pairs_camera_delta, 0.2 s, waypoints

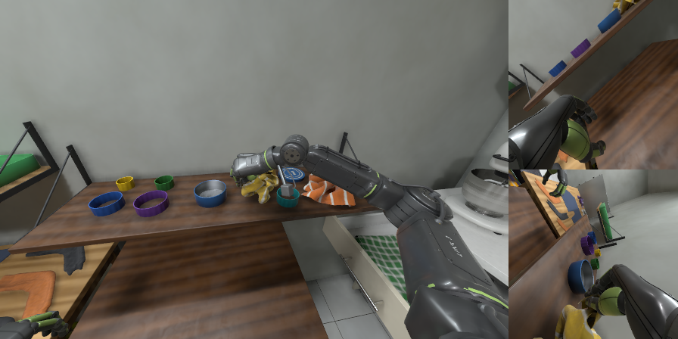R -46 41 567, -25 46 85, -97 -11 -22, 0, tips 16 43 125, 23 52 126, 4 49 127, -13 47 122, -27 48 109. L -425 372 347, 2 73 68, -1 68 -73, 41, tips 15 -19 124, 21 -75 126, 4 -75 125, -13 -75 122, -28 -76 109. Base. Head -24 28. Camera 1460, 0 -88 -47

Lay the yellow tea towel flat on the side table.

R: position x=+2 y=-16 z=-10 grip=+1 thumb thumb_x=+1 thumb_y=+16 thumb_z=-7 index index_x=-3 index_y=-12 index_z=-4 middle middle_x=+0 middle_y=-6 middle_z=-3 ring ring_x=+0 ring_y=+0 ring_z=+0 little little_x=+0 little_y=+0 little_z=+0 | L: position x=+0 y=+0 z=+0 rotation rx=+0.0 ry=+0.0 rz=-0.1 grip=+1 thumb thumb_x=+0 thumb_y=+0 thumb_z=+0 index index_x=+0 index_y=+0 index_z=+0 middle middle_x=+0 middle_y=-1 middle_z=+0 ring ring_x=+0 ring_y=+0 ring_z=+0 little little_x=+0 little_y=+0 little_z=+0 | base forward=+0 left=+0 turn_left=+0.0 | head pan=+0.1 tilt=+0.0
